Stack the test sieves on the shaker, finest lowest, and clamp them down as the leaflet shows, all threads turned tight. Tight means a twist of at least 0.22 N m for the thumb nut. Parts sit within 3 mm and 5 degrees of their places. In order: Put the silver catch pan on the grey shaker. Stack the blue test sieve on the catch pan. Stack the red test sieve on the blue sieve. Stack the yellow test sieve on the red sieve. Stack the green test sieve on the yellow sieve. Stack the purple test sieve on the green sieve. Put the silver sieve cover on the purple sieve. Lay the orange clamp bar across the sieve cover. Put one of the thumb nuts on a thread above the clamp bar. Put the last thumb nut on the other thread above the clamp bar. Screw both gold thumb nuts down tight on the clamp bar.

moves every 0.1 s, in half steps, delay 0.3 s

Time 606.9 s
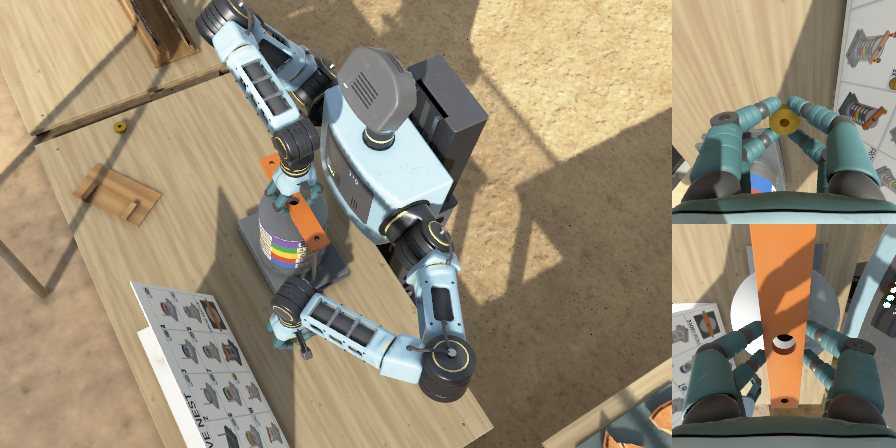C562 R500798419499600500587501549037t519474630i519527630m481527631r481474631e463737486 L500835356500600500407500462005t519511629i519489629m481489629r481511630e569769322

Li503518491m504515493r503482491
Li503518491m504515493r503482491
Li503518491m504515493r503482491
R500498504 Li503518491m504515493r504482491
Li504518491m504515493r504482491
Li504518491m504515493r504482491
Li504518491m504515493r504482491
Li504518491m504515493r504482491
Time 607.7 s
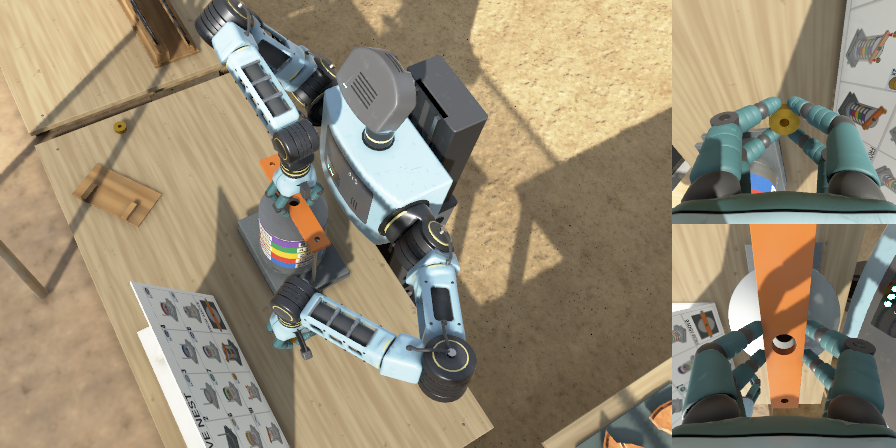C562 R500798419500600500587500549037t519474630i519527630m481527631r481474631e463737486 L501835356500600500407500462005t519511629i519489629m481489629r481511630e569769322

Li504518491m504515493r504482491
Li504518491m504515493r504482491
Li504518491m504515493r504482491
R502500504 Li504518491m504515493r504482491
R501504505501500498500t500523492 Li504518491m504515493r504482491
R501508505 Li504518491m504515493r504482491
R504510505 Li504518491m504515493r504482491
Li504518491m504515493r504482491
R503504499 Li504518491m504515493r504482491
R498500499 Li504518491m504515493r504482491
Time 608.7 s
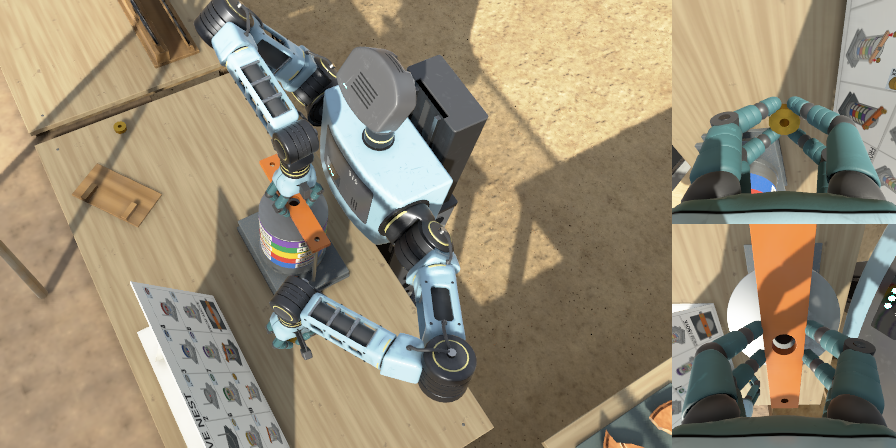C562 R500799419500600500587500549037t519474630i519527630m481527631r481474631e462738486 L501835356500600500407500462005t519511629i519489629m481489629r481511630e569769322

R494500499 Li504518491m504515493r504482491
R494500503 Li504518491m504515493r504482491
R498500508 Li504518491m504515493r504482491
R502500508 Li504518491m504515493r504482491
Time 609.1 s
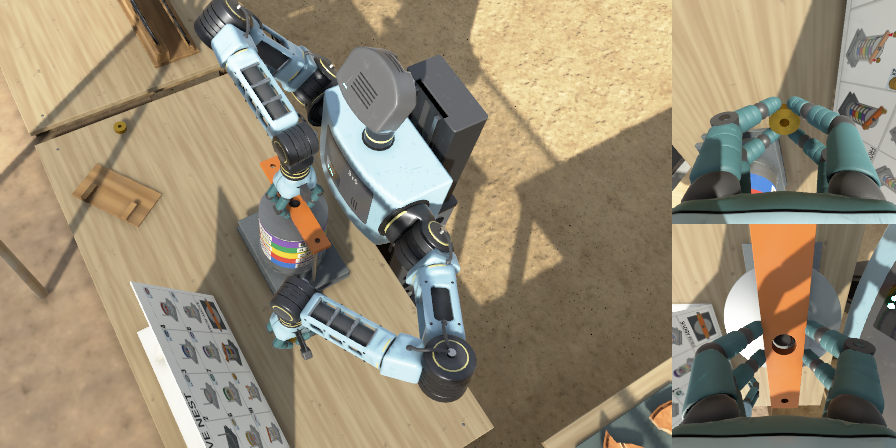C562 R500800419501600500587499549037t519474630i519527630m481527631r481474631e462738485 L501835356500600500407500462005t519511629i519489629m481489629r481511630e569769322

R508500507 Li504518491m504515493r504482491
R504498505 Li504518491m504515493r504482491
R497498501 Li504518491m504515493r504482491
R496500500 Li504518491m504515493r504482491
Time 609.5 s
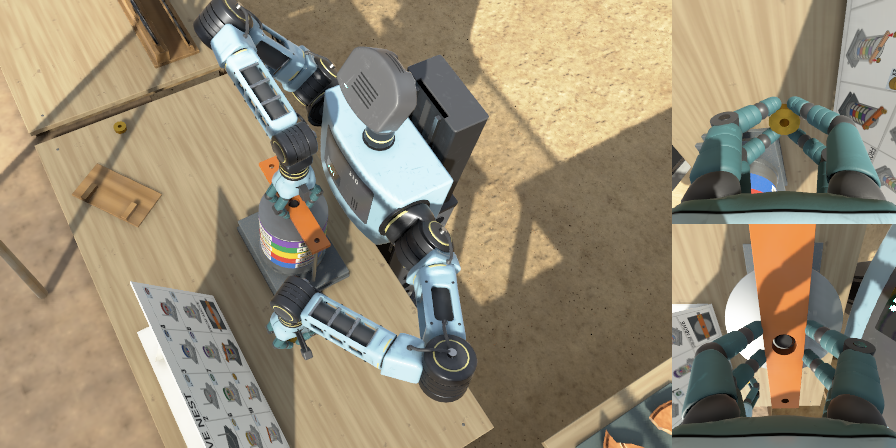C562 R500801419501600500587499549037t519474630i519527630m481527631r481474631e462738486 L501835356500600500407500462005t519511629i519489629m481489629r481511630e569769322

R499504502 Li504518491m504515493r504482491
Li504518491m504515493r504482491
Li504518491m504515493r504482491
Li504518491m504515493r504482491
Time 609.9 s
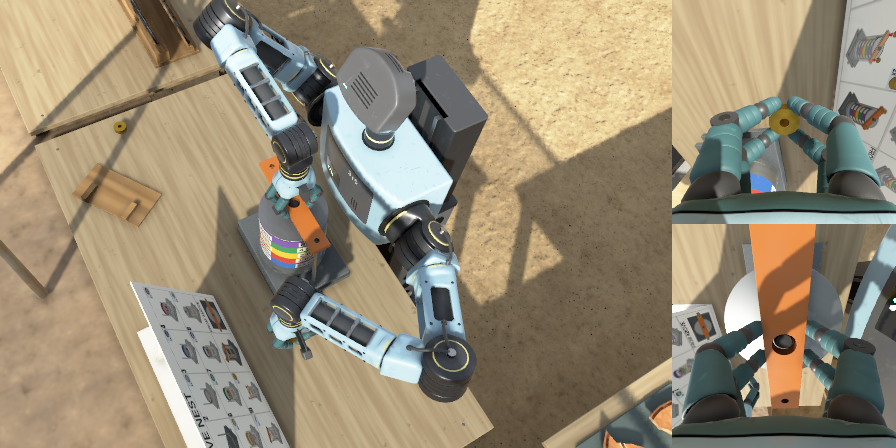C562 R500801419501600500587499549037t519474630i519527630m481527631r481474631e462738485 L501835356500600500407500462005t519511629i519489629m481489629r481511630e569769322

Li504518491m504515493r504482491
Li504518491m504515493r504482491
Li504518491m504515493r504482491
Li504518491m504515493r504482491
R502504504 Li504518491m504515493r504482491
R502514504 Li504518491m504515493r504482491
R505518503 Li504518491m504515493r504482491
R508514502 Li504518491m504515493r504482491
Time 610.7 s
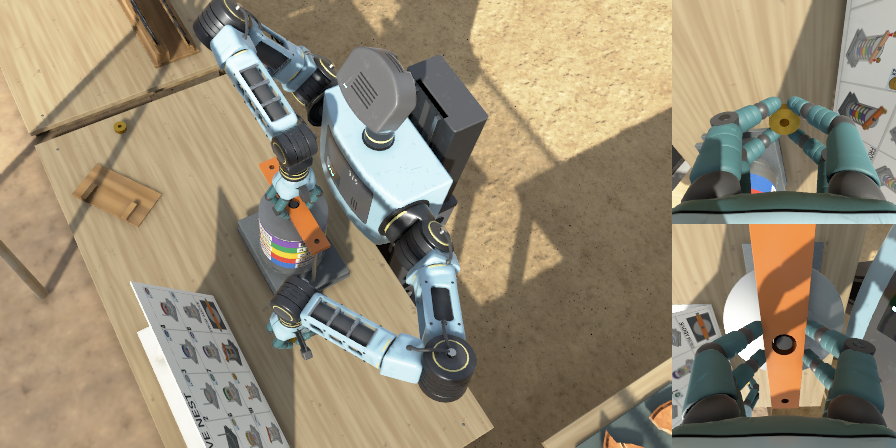C562 R500801419501600500587499549037t519474630i519527630m481527631r481474631e462738485 L501835356500600500407500462005t519511629i519489629m481489629r481511630e569769322

R502508504 Li504518491m504515493r504482491
R494504506 Li504518491m504515493r504482491
R492502509 Li504518491m504515493r504482491
R498500511 Li504518491m504515493r504482491
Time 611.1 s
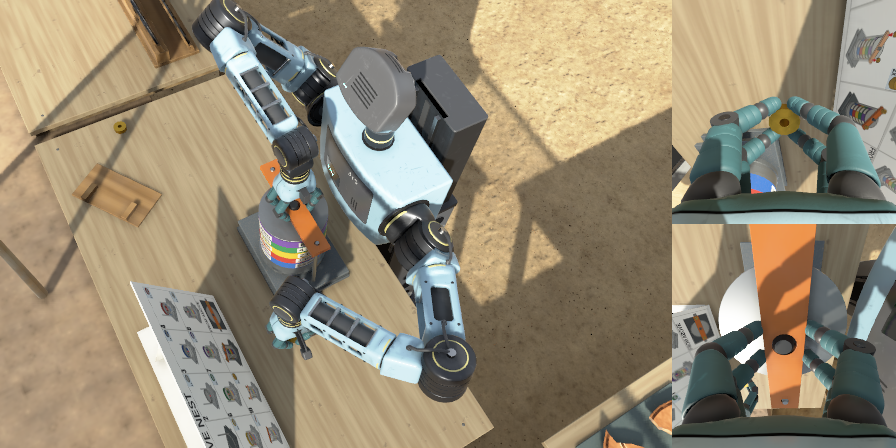C562 R500804419501600500587499549037t519473630i519527630m481527631r481474631e461739484 L500835356500600500407500462005t519511629i519489629m481489629r481511630e569769322

R501498505 Li504518491m504515493r504482491
R498498499 Li504518491m504515493r504482491
R499498502 Li504518491m504515493r504482491
R502498508 Li504518491m504515493r504482491
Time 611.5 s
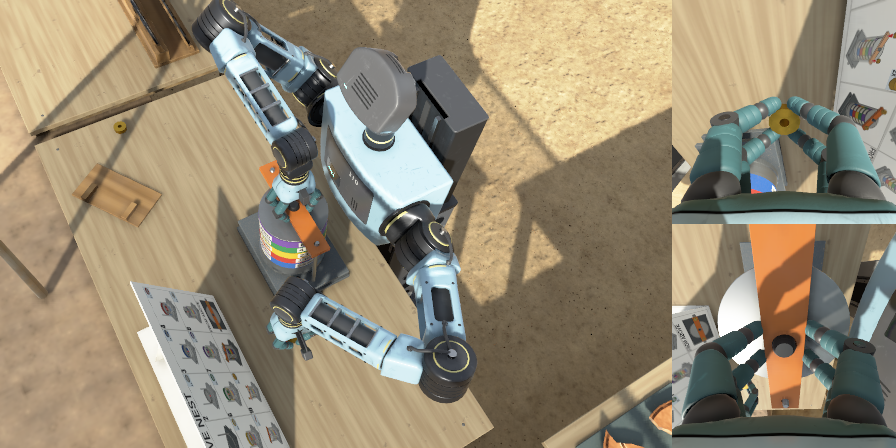C562 R500805419501600500587499549037t519474630i519527630m481527631r481474631e461739485 L501835356499600500407500462005t519511629i519489629m481489629r481511630e569769322

Li504518491m504515493r504482491
R501500505 Li504518491m504515493r504482491
R500504504 Li504518491m504515493r504482491
R498510503t500521494i500466485m500465485r500533486 Li504518491m504515493r504482491
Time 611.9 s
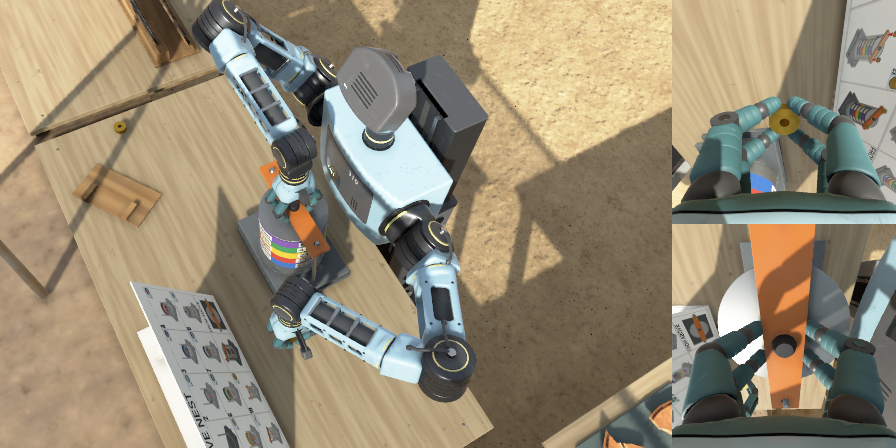C562 R500805419501600500587499549037t519474630i519527630m481527631r481474631e461739485 L501835356500600500407500462005t519511629i519489629m481489629r481511630e569769322

Rt500510498i500483495m500483495r500516495 Li504518491m504515493r504482491
Rt500499500i500501500m500501500r500499500 Li504518491m504515493r504482491
Rt500498500i500503500m500503500r500497500 Li504518491m504515493r504482491
Rt500496500i500504500m500504500r500496500 Li504518491m504515493r504482491
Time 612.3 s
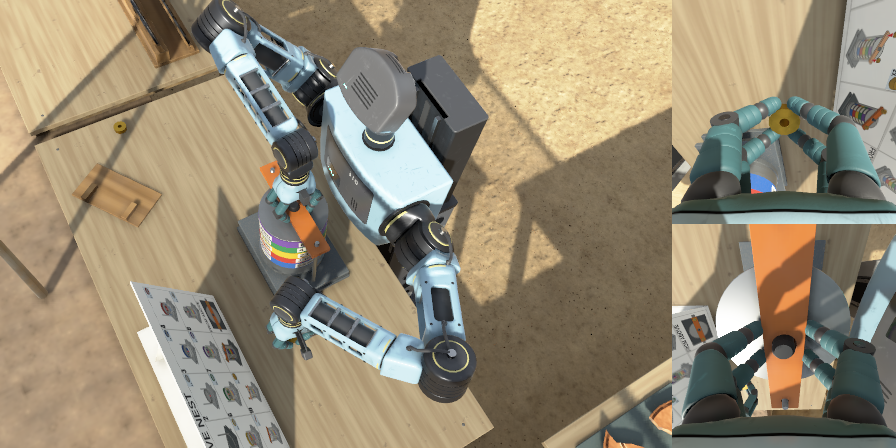C562 R500806419500600500587500549038t519473630i519527630m481527631r481474630e461739485 L501835356500600500407500462005t519511629i519489629m481489629r481511630e569769322

Rt500493500i500507500m500507500r500492500 Li504518491m504515493r504482491
Rt500491501i500508501m500508501r500491501 Li504518491m504515493r504482491
Rt500491501i500508501m500508501r500490501 Li504518491m504515493r504482491
Rt500493501m500507501r500492501 Li504518491m504515493r504482491
